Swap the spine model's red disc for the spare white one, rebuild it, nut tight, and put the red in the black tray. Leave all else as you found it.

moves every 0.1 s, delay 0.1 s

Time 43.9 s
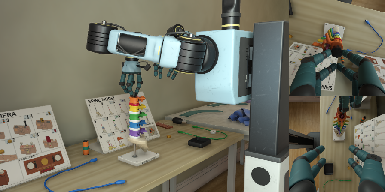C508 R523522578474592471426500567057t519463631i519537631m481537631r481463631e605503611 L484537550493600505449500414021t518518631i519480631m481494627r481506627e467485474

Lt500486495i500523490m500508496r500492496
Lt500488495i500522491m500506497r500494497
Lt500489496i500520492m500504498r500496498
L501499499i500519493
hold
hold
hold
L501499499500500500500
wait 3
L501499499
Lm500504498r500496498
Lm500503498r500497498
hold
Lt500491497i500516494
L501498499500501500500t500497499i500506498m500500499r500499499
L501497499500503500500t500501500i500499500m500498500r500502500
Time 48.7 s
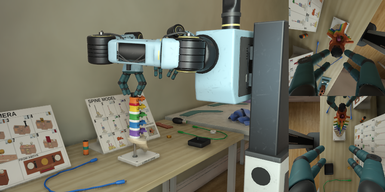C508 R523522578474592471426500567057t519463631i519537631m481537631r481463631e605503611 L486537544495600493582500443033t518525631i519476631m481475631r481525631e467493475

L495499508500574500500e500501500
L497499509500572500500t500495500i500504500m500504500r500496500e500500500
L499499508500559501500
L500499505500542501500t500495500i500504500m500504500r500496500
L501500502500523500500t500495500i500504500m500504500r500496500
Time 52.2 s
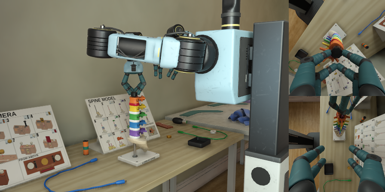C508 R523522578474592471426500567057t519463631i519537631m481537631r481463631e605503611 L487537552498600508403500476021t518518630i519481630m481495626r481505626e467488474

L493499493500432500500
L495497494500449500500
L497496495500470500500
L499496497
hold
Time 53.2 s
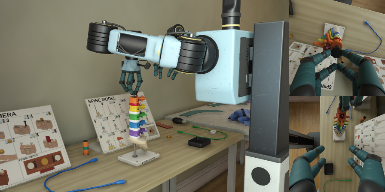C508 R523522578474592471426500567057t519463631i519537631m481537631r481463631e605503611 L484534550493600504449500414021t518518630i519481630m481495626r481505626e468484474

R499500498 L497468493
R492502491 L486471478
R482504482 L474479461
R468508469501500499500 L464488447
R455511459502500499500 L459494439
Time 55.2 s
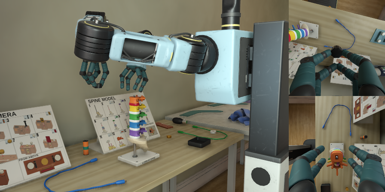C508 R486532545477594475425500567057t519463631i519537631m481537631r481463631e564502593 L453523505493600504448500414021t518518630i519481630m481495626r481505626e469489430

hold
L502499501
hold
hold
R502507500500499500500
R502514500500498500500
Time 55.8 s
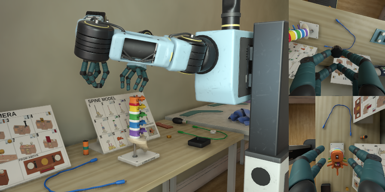C508 R486533545477594475425500566057t519463631i519537631m481537631r481463631e564502593 L453523505493600504448500414021t518518630i519481630m481495626r481505626e469489430

R502520500
R502522500
R502520500
R502515500t500506500i500494500m500494500r500506500 L502499500
R502509500t500512500i500488500m500488500r500512500
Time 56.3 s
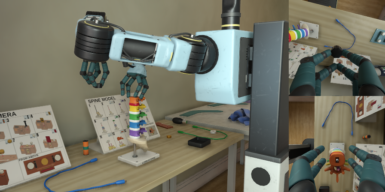C508 R486541545478594474424500565055t519464631i519536631m481536631r481464631e565506594 L453523505493600504448500414021t518518630i519481630m481495626r481505626e469489430

R502505500t500512500i500488500m500488500r500512500
Rt500504499i500494499m500494499r500506499
Rt500511496i500481494m500480494r500519494 Lt500478491i499534481
Rt500521491i500467485m500464484r500535484
Rt500527487i500461477m500455475r500545475
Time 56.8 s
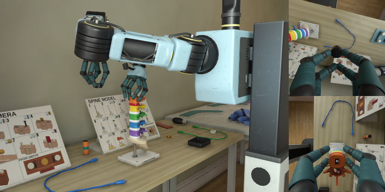C508 R486542545478594474424500565010t519485627i519511626m481527630r481474631e565507594 L453523505493600504448500414021t518518630i519481630m481495626r481505626e469489430

Rt500516493i500477486m500458478r500541478
Rt500486507i500522510m500496501r500503501 Lt500479491i499534482m500517490r500483490
Rt500485507i500523510m500495501r500504501 Li499533482m500516490r500484490
Rm500493501 Li499533482
Rr500506500 Li499533482
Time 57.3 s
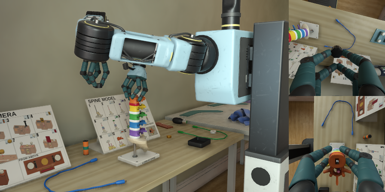C508 R486542545478594474424500565022t519479630i519517629m481529632r481473632e565507594 L454523505493600504448500414021t518518630i519481630m481495626r481505626e469489430

R501499500i500504501m500490499r500507499
R502495500i500501501m500490499r500508499
R502488500m500489498r500509498
R502476500m500488498r500510498
R502466500t500501500m500487498r500511498
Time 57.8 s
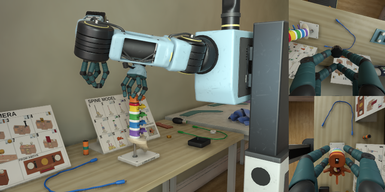C508 R486539545478594474424500565031t519476631i519523631m481528633r481473632e565505594 L453523505493600504448500414021t518518630i519481630m481495626r481505626e469489430

R504458501m500486497r500511497
R509456504500501500500r500512497 Li499533482
R524464513500503500500m500485496r500513497 Li499533482
R541475524500506500500r500514496 Li499533482
R554490533500508500500m500484495r500515496 Li499533482
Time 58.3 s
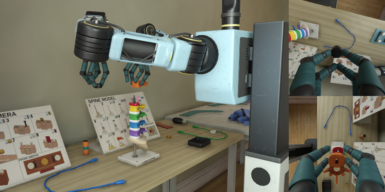C508 R493523549477594475426500568030t519477631i519523631m481527633r481472632e569498597 L453523505493600505448500414021t518518630i519481630m481495626r481505626e469489430

R560505536500510500500r500516496 Li499533482
R557525533500511499500m500483494r500517495 Li499533482
R549542528500512499500 Li499533482
R538557521500511499500m500482494r500518494 Li499533482
R529566516500511499500r500519494 Li499533482
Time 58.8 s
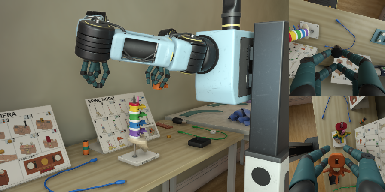C508 R513531562472594479437499578030t519477631i519523631m481527632r481472632e589504608 L454523505493600504448500414021t518518630i519481630m481495626r481505626e469489430

R523570512500510499500m500481494r500520494 Li499533482
R521571510500510499500 Li499533482
R519571509500509499500m500480494r500521494 Li499533482
R519570509500509500500m500479493r500522493 Li499533482
R518568508500509500500 Li499533482
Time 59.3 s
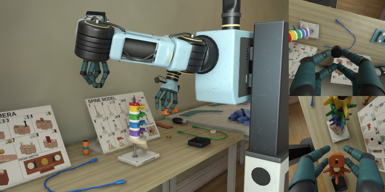C508 R523565567470594483451500587030t519477631i519523631m481527632r481473632e609518609 L454523505493600504448500414021t518518630i519481630m481495626r481505626e469489430

R516565508500509500500m500478493r500523493 Li499533482
R514561507500507500500m500478492r500524492 Li499533482
R512556506500506500500m500477492r500525492 Li499533482
R509550504m500476492 Li499533482
R506545502501503500500r500526491 Li498533482
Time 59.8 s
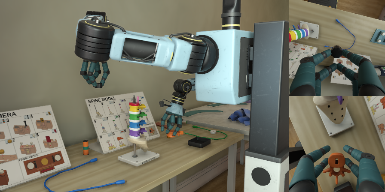C508 R528589570469594486460501592030t519477631i519523631m481526631r481473632e615525606 L454523506493600504448500414021t518518630i519481630m481495626r481505626e469489430

R503537501m500475492r500527491 Li498533482
R502530500m500475491 Li498533482
R501518499m500474491r500528490 Li498533482
Rr500529490 Li498533482
Rm500473490r500529489 Li498533482
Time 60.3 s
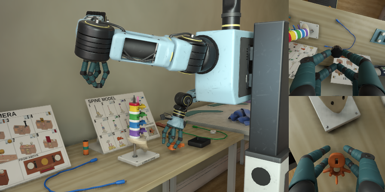C508 R529603571469594487461500592030t519477631i519523631m481526631r481473632e615531604 L454523506493600504448500414021t518518630i519481630m481495626r481505626e469489430

Rr500530489 Li498533482
Rm500472490 Li498533482
Rr500531488 Li498533482
Rm500471489r500532488 Li498533482
Rr500532487 Li498533482
R500499500m500470489r500533487 Li498533482
Li498533482
Rm500469488r500534486 Li498533482
R501499500m500468488 Li498533482
Rm500468487r500535485 Li498533482
Rm500467487 Li498533482
Rr500536485 Li498533482
R501500500m500466486r500536484 Li498533482m500516491
R501502500r500537484 Li498533482
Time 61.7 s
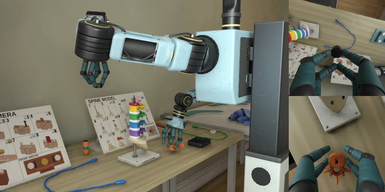C508 R528603571469594487461500592030t519477631i519523631m481527632r481474632e615531604 L454523505493600504448500414021t518518630i519481630m481495626r481505626e469489430

R501504499m500465486 Li498533482
R501505499m500465485r500537483 Li498533482
R500505499m500464485r500538483 Lt500480492i498533483r500484491
R500505500m500463484r500538482 Li498533483
R501505500r500539482 Li498533483
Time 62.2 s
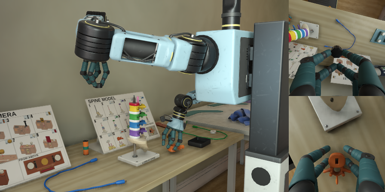C508 R528606571469594487461500592030t519477631i519523631m481527632r481474632e614532603 L454523505493600504448500414021t518518630i519481630m481495626r481505626e469489430

R501504500 Li498532483m500515491r500485491
R501504499m500462483r500539481 Li498532483
R501504499r500540481 Li498532483
R501504499m500461482 Li498531483
R501500500 Li498531483
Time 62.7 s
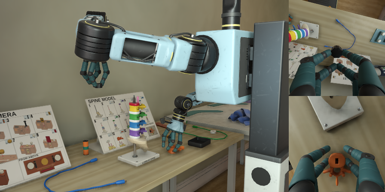C508 R528607571469594487461500592030t519477631i519523631m481527632r481474632e614532603 L454523505493600504448500414021t518518630i519481630m481495626r481505626e469489430

Rm500460482 Li498531483
Rm500460481 Li498531483
Li498531483
Li498531483
Li498531483
Rt500498500i500502500m500461481r500539481 Li498531483
R501499500500500500500t500486500i500513500m500471487r500528487 Li498531483
Rt500484500i500515500m500475489r500524489 Li498531483
Rm500477490r500522490 Li498531483
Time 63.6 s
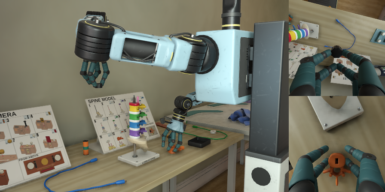C508 R528607571469594487461500592044t519469631i519530632m481527631r481473631e614532603 L454523505493600504448500414021t518518630i519481630m481495626r481505626e469489430

Rm500479492r500521492 Li498531483
Rm500482493r500519493 Li498531483
Rm500484494r500517494 Li498531483
Rm500486495r500515495 Li498531483
Rm500488496r500513496 Li498531483
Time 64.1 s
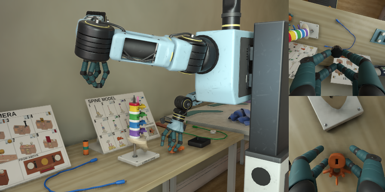C508 R528607571469594487461500592061t519461631i519538631m481527630r481473630e614532603 L454523505493600504448500414021t518518630i519481630m481495626r481505626e469489430

Rm500489497r500511497 Li498531483
Rm500491498r500508498 Li498531483
Rm500493499r500506499 Li498532483
Rm500495499r500504499 Li498532483
Rm500497500r500502500 Li498531483
Rm500499500r500501500 Li498531483
Rm500501500r500499500 Li498531483
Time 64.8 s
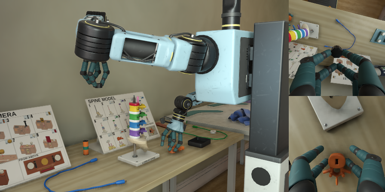C508 R528607571469594487461500592061t519461631i519538631m481528630r481471630e614532603 L454523505493600504448500414021t518518630i519481630m481495626r481505626e469489430

Rm500503501r500497501 Li498531483
Rm500505501r500495501 Li498531483
Rm500507501r500493501 Li498531483
Rm500507500r500493500 Li498531483
Rm500506500r500494500 Li498531483
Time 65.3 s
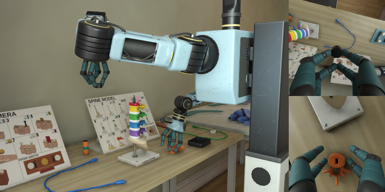C508 R528607571469594487461500592061t519461631i519538631m481535631r481465631e614532603 L454523505493600504448500414021t518518630i519481630m481495626r481505626e469489430

Li498531483
Li498531483
R501493499 Li498531483
R501483499 Li498531483
R500470499 Li498531483
R500459499 Li498531483
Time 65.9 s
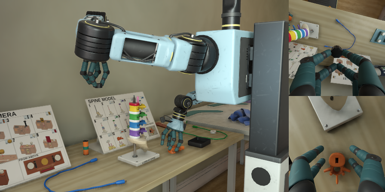C508 R528604571469594487461500592061t519461631i519538631m481539631r481461631e615530604 L454523506493600504448500414021t518518630i519481630m481495626r481505626e469489430

R498447498500498501500 Li498531483
R495437495500497500500 Li497531483
R492431493500496500500 Li497531483
R490427491500496499500 Li497531483
R489426490500495499500 Li497531483
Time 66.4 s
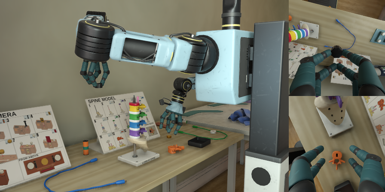C508 R526579569469594486459499591061t519461631i519538631m481539631r481461631e613522608 L454523506493600504448500414021t518518630i519481630m481495626r481505626e469489430

R487426489500494499500 Li497531483
R485426487499493500500 Li497531483
R481427486499492500500 Li497531483
R475431483499490501500 Li497531483
R468435480499488501500 Li497532483
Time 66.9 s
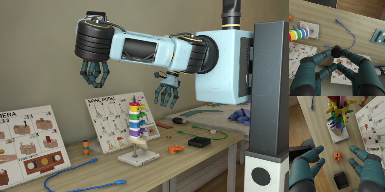C508 R519547564470594483450500587061t519461631i519538631m481539631r481461631e599512609 L454523506493600504448500414021t518518630i519481630m481495626r481505626e469489430

R458448474499486501500 Li497532483
R448465469500484500500 Li497531483
R443484466500484501500 Lt501481492i497531483
R442498465499486502500 Li497531483
R451506470498489503500 Li497531483
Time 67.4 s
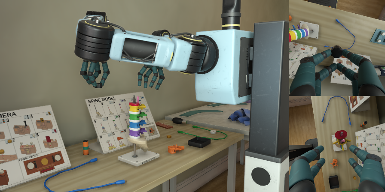C508 R499530552475594476432501574061t519461631i519538631m481539631r481461631e573505600 L453523505493600504448500414021t519518630i519481630m481495626r481505626e469489430

R463507477498492503500 Lt500480492i497532483
R477505486499495503500 Li497532483
Lt499480492i498532483
Li498532483
Li498532483
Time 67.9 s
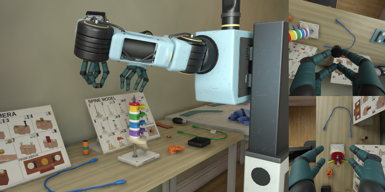C508 R486532544475593472425500567061t519461631i519538631m481539631r481461631e564505593 L453523505493600504448500414021t519518630i519481630m481495626r481505626e469489430

Li498532483
Li498532483
R501501500 Li498531483
R501507500500499500500 Li498531483
R502515500 Li498531483
R502520500 Li498531483
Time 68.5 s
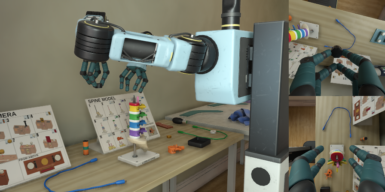C508 R485534544475593472425500566061t519461631i519538631m481539631r481461631e565506593 L453523505493600504448500414021t519518630i519481630m481495626r481505626e469489430

R502523500500499500500 Li498531483
R502525501 Li498531483
R502523501 Li498531483
R502519500 Li498531483
R502514500t500507500i500493500m500493500r500507500 Li498531483
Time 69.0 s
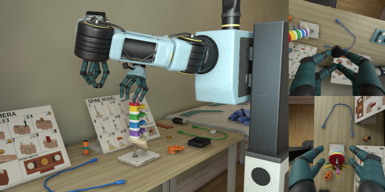C508 R486544544476593472424500565061t519461631i519538631m481539631r481461631e566510593 L453523505493600504448500414021t519518630i519481630m481495626r481505626e469489430

R501509500t500504500i500494500 Li498531483
Rt500515497i500477495m500476495r500524495 Li498531483
Rt500505500i500495500m500495500r500505500 Li498531483
Ri500499500 Li498531483
R502500500t500508499i500487497m500481496r500520496 Li498531483
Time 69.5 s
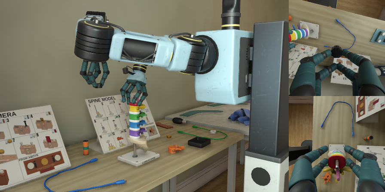C508 R485547544476593472424500565036t519472630i519525630m481531631r481469631e566512593 L453523505493600504448500414021t519518630i519481630m481495626r481505626e469489430

Rt500519494i500471488m500466488r500534488 Li498531483
Rt500518494i500472488m500466487r500534487 Li498531483
Rt500491503i500515504m500498500r500502500 Li498531483
Li498531483
R501498500m500497500 Li498531483
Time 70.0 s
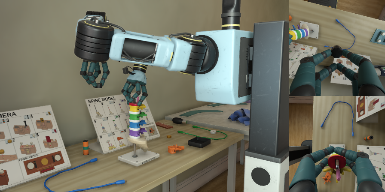C508 R486547544476593472424500565015t519480629i519511627m481531631r481470631e566512593 L453523505493600504448500414021t519518630i519481630m481495626r481505626e469489430

R501493500 Li498531483
R501486500t500499500m500495500r500504500 Li498531483
R502474500m500494500r500505500 Li498531483
R502464500 Li498531483
R503457501m500494499r500506499 Li498531483
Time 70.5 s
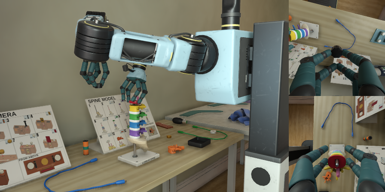C508 R485541544475593472424500566039t519472631i519528631m481531632r481469632e565508593 L453523505493600504448500414021t519518630i519481630m481495626r481505626e469489430

R507455504499502500500m500493499r500507499 Li498531483
R522461513499505501500 Li498531483
R538471524498509502500r500508499 Li498531483
R552485535498513503500m500492498r500508498 Li498531483
R560499541497515503500r500509498 Li498531483
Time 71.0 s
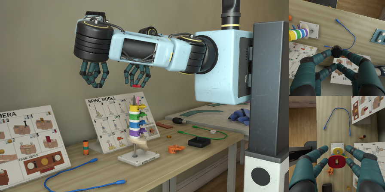C508 R493525549472592473429499571039t519472631i519528631m481531632r481469632e574503601 L453523505493600505448500414021t519518630i519481630m481495626r481505626e469489430

R563513542497516503500m500491498 Li498531483
R562525540497517502500r500509498 Li498531483
R558536537498517502500r500510498 Li498531483
R554544534499516502500m500490498 Li498531483
R552549532499516503500 Li498531483
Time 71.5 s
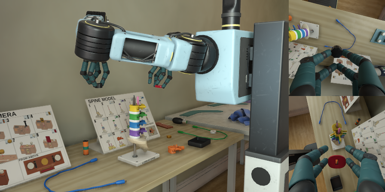C508 R518533567460589478449499586040t519472631i519528631m481531631r481470631e609511611 L454523505493600504448500414021t519518630i519481630m481495626r481505626e469489430

R550552531499516503500m500489498r500511498 Li498531483
R549553531499516503500 Li498531483
R549553531499516503500m500488498 Li498531483
R548552530499516503500r500512497 Li498531483
R548552530499516503500m500488497 Li498531483
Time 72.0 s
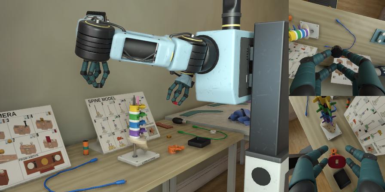C508 R539556581451586487472499596040t519472631i519528631m481530631r481470631e644507603 L454523506493600504448500414021t519518630i519481630m481495626r481505626e469489430

R548552530499516503500m500487497r500513497 Li498531483
R547551530499515503500 Li498531483
R545550528499515503500 Li498531483
R541548525500513503500m500486497r500514497 Li498531483
R534546521500511503500 Li498531483
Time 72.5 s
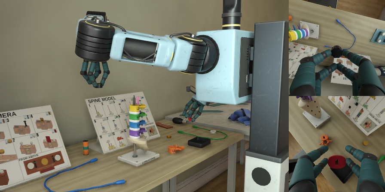C508 R557577593445583496492500600040t519472631i519528631m481530631r481470631e656497595 L454523506493600504448500414021t519518630i519481630m481495626r481505626e469489430

R526543516500509502500 Li498531483
R516537509m500485497r500515497 Li498531483
R508529503 Li498531483
R503517500 Li498531483
R501508499m500484496r500516497 Li498531483
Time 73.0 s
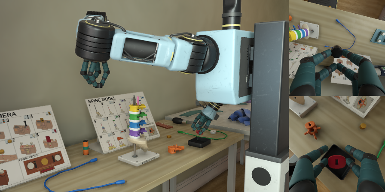C508 R567596600442582502504500600040t519472631i519528631m481530631r481470631e656500596 L454523506493600504448500414021t519518630i519481630m481495626r481505626e469489430

Li498531483
Li498531483
Rm500483496r500517496 Li498531483
Li498531483
R500503500r500518496 Li498531483
R500510501 Li498531483
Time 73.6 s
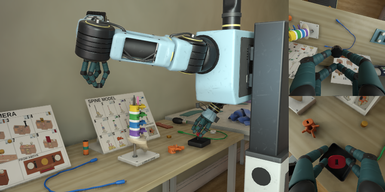C508 R567597600443582503504500600040t519472631i519528631m481530631r481470631e655501596 L454523506493600504448500414021t519518630i519481630m481495626r481505626e469489430

R501517501m500482496 Li498531483
R501521500r500519496 Li498531483
R501521499 Li498531483
R501518499t500499500i500502500r500518496 Li498531483
R501512499t500488500i500512500m500493498r500507498 Li498531483
